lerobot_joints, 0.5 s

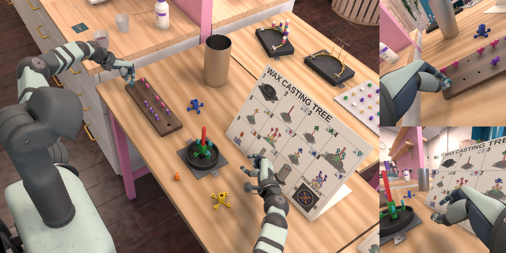R joints 77 30 85 70 2 -24 -50, 619 23 76, -15 84 -52, 87 37 34, 17, tips 13 19 105, 13 59 105, 5 37 62, -8 34 56. L joints 142 72 5 63 13 -41 -58, 489 580 46, 7 -37 -93, -99 -14 -2, 0, tips 12 -34 105, 14 -44 105, 5 -37 62, -8 -34 56. Torso joints 684. Base. Camera 65 -477 1093, 36 54 -76, 84 -54 1
{"right_j1.pos": 77.3, "right_j2.pos": 29.7, "right_j3.pos": 85.1, "right_j4.pos": 70.1, "right_j5.pos": 1.9, "right_j6.pos": -23.6, "right_j7.pos": -49.6, "right_grip.pos": 21, "right_thumb_x.pos": 12.8, "right_thumb_y.pos": 18.8, "right_thumb_z.pos": 104.7, "right_index_x.pos": 12.6, "right_index_y.pos": 59.4, "right_index_z.pos": 105.3, "right_middle_x.pos": 5.4, "right_middle_y.pos": 36.8, "right_middle_z.pos": 61.8, "right_ring_x.pos": -8.2, "right_ring_y.pos": 33.8, "right_ring_z.pos": 55.6, "left_j1.pos": 141.6, "left_j2.pos": 72.4, "left_j3.pos": 4.8, "left_j4.pos": 63.4, "left_j5.pos": 13.3, "left_j6.pos": -40.7, "left_j7.pos": -58.5, "left_grip.pos": 0, "left_thumb_x.pos": 12.4, "left_thumb_y.pos": -34.3, "left_thumb_z.pos": 104.9, "left_index_x.pos": 13.9, "left_index_y.pos": -44.1, "left_index_z.pos": 105.5, "left_middle_x.pos": 5.5, "left_middle_y.pos": -36.8, "left_middle_z.pos": 61.9, "left_ring_x.pos": -8.1, "left_ring_y.pos": -33.8, "left_ring_z.pos": 55.5, "t1.pos": 683.7, "forward.pos": 0.0, "left.pos": 0.0, "turn_left.pos": 0.0}

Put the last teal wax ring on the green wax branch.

{"right_j1.pos": 77.5, "right_j2.pos": 29.8, "right_j3.pos": 85.2, "right_j4.pos": 70.2, "right_j5.pos": 2.1, "right_j6.pos": -23.5, "right_j7.pos": -49.6, "right_grip.pos": 21, "right_thumb_x.pos": 12.7, "right_thumb_y.pos": 18.9, "right_thumb_z.pos": 104.7, "right_index_x.pos": 12.5, "right_index_y.pos": 59.2, "right_index_z.pos": 105.3, "right_middle_x.pos": 5.4, "right_middle_y.pos": 36.9, "right_middle_z.pos": 62.0, "right_ring_x.pos": -8.2, "right_ring_y.pos": 33.8, "right_ring_z.pos": 55.6, "left_j1.pos": 163.4, "left_j2.pos": 73.6, "left_j3.pos": -1.0, "left_j4.pos": 84.9, "left_j5.pos": 26.7, "left_j6.pos": -24.7, "left_j7.pos": -57.8, "left_grip.pos": 0, "left_thumb_x.pos": 13.4, "left_thumb_y.pos": -42.9, "left_thumb_z.pos": 102.0, "left_index_x.pos": 14.8, "left_index_y.pos": -36.2, "left_index_z.pos": 102.9, "left_middle_x.pos": 5.5, "left_middle_y.pos": -36.9, "left_middle_z.pos": 56.7, "left_ring_x.pos": -8.1, "left_ring_y.pos": -33.8, "left_ring_z.pos": 51.3, "t1.pos": 682.2, "forward.pos": 0.1, "left.pos": 0.1, "turn_left.pos": 0.0}
